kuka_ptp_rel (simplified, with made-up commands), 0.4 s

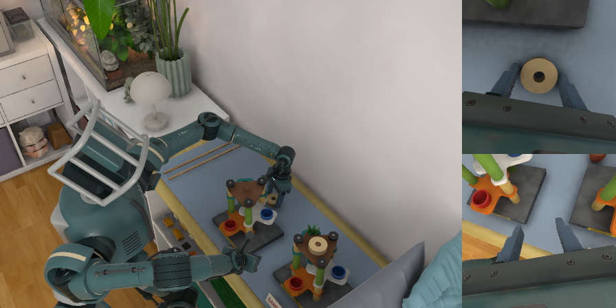R joints 118 3 -140 103 -101 -4 36, 436 105 126, 15 69 -71, 98 -22 0, 53. L joints 72 64 -87 71 -85 84 -136, 453 453 26, -16 -13 -98, -61 79 0, 63. Torso joints 321. Base. Camera 654 -850 1480, -20 71 -68, 97 24 -3

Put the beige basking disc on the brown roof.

L: PTP_REL {A1 -0.02, A2 -0.03, A3 -0.01, A4 -0.06, A5 0.00, A6 0.03, A7 0.01}
L: GRIP(55.3)
